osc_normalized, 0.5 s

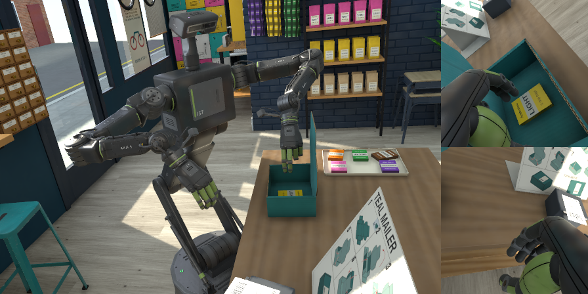R 455 -291 957, -3 21 -98, 99 10 -1, 26, tips 15 27 125, 21 67 126, 4 67 126, -12 67 121, -27 70 109. L 451 66 930, 0 1 -100, -68 73 0, 72, tips 15 -3 125, 24 -90 125, 6 -91 126, -10 -40 66, -21 -39 60. Base. Camera 1247 -779 1523, -75 53 -40, 61 78 -12

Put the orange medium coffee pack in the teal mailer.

[-0.002, 0.003, 0.002, 0.000, 0.000, 0.000, 0.47, 0.000, 0.000, 0.000, 0.000, 0.000, 0.000, 0.000, 0.000, 0.000, 0.000, 0.000, 0.000, 0.000, 0.000, 0.000, -0.461, 0.504, -0.002, 0.010, 0.003, -0.263, -0.49, 0.000, 0.000, 0.000, 0.000, 0.000, 0.000, 0.000, 0.000, 0.000, 0.000, 0.000, 0.000, 0.000, 0.000, 0.000, 0.000, 0.000, 0.000]
